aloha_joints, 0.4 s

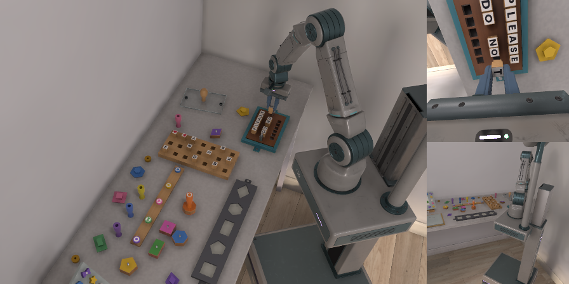R joints 71 32 -8 121 9 28 -136, 151 -417 94, 0 0 -100, 77 -64 0, 18. Torso joints 575. Base. Camera 771 822 1413, -19 -63 -75, -97 24 5
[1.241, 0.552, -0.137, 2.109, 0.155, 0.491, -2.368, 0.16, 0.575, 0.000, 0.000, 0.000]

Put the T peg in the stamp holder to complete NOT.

[1.275, 0.578, -0.113, 2.110, 0.142, 0.461, -2.431, 0.00, 0.575, 0.000, 0.000, 0.000]
